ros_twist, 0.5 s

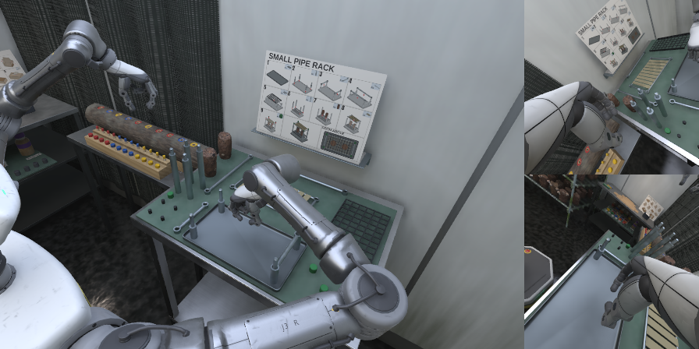R 560 -118 103, -1 -9 -100, 1 100 -9, 11, tips 17 31 122, 18 70 124, 7 47 80, -11 44 71. L 611 325 335, 0 0 -100, -87 48 0, 35, tips 14 -25 134, 26 -76 135, 6 -76 135, -11 -44 71. Base. Camera 40 -458 745, 70 39 -60, 52 -85 4

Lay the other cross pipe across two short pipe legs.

right_twist: {linear: {x: 0.003, y: 0.229, z: 0.009}, angular: {x: -0.15, y: -0.02, z: 0.02}}
right_gripper: {position: 0.011}
right_thumb: {thumb_x: 0.000, thumb_y: 0.000, thumb_z: 0.000}
right_index: {index_x: 0.000, index_y: 0.000, index_z: 0.000}
right_middle: {middle_x: 0.000, middle_y: 0.000, middle_z: 0.000}
right_ring: {ring_x: 0.000, ring_y: 0.000, ring_z: 0.000}
left_twist: {linear: {x: 0.000, y: 0.002, z: 0.000}, angular: {x: 0.00, y: 0.00, z: 0.00}}
left_gripper: {position: 0.035}
left_thumb: {thumb_x: 0.000, thumb_y: 0.000, thumb_z: 0.000}
left_index: {index_x: 0.000, index_y: 0.000, index_z: 0.000}
left_middle: {middle_x: 0.000, middle_y: 0.000, middle_z: 0.000}
left_ring: {ring_x: 0.000, ring_y: 0.000, ring_z: 0.000}
cmd_vel: {linear: {x: 0.000, y: 0.000}, angular: {z: 0.000}}
